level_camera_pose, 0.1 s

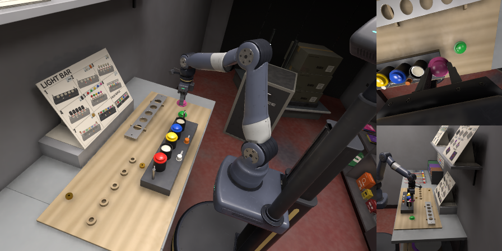R 74 616 944, 1 100 0, 20 0 98, 40. Base. Camera 795, 11 63 77, 99 -17 0
R519654486501600500520500598040 B500500500

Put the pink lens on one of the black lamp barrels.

R519651473501600500520500598030
